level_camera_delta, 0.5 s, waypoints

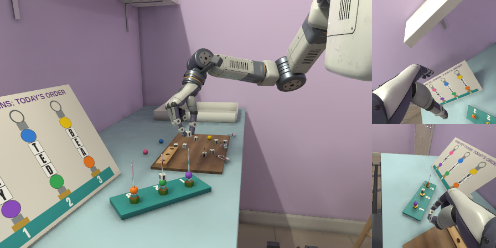R -1 227 769, 19 94 -29, -85 1 -53, 2, tips 15 34 124, 16 58 126, 6 45 63, -10 43 56, -22 42 51. L -215 -132 642, 0 100 0, 98 0 -21, 96, tips 15 12 123, 21 -106 124, 4 -106 125, -13 -107 122, -28 -104 102. Camera 364, 0 26 97, 100 2 0

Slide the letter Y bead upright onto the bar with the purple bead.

R501493415499501500498t501505498i501495498m500500502r500499502l501500501 L500500500
